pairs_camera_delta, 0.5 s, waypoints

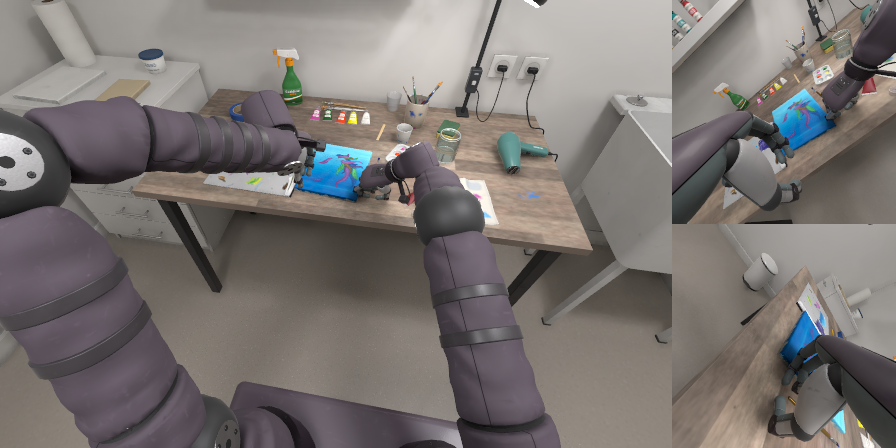R 116 -82 1011, 7 38 92, -98 -17 14, 5, tips 16 26 122, 17 57 122, 7 34 80, -9 32 70, -22 32 63. L -82 -117 791, 0 65 76, -21 74 -64, 30, tips 15 -19 140, 24 -64 141, 7 -65 141, -9 -32 70, -23 -32 62. Camera 715, 0 -65 -76

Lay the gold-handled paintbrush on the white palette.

R: position x=+6 y=-34 z=+30 rotation rx=-0.1 ry=-0.1 rz=-0.2 grip=+1 thumb thumb_x=+0 thumb_y=+0 thumb_z=+0 index index_x=+0 index_y=+2 index_z=+0 middle middle_x=+1 middle_y=+0 middle_z=+0 ring ring_x=+0 ring_y=+0 ring_z=+0 little little_x=+0 little_y=+0 little_z=+0 | L: position x=+0 y=+0 z=+0 grip=-1 thumb thumb_x=+0 thumb_y=+0 thumb_z=+0 index index_x=+0 index_y=-1 index_z=+0 ring ring_x=+0 ring_y=+0 ring_z=+0 little little_x=+0 little_y=+0 little_z=+0
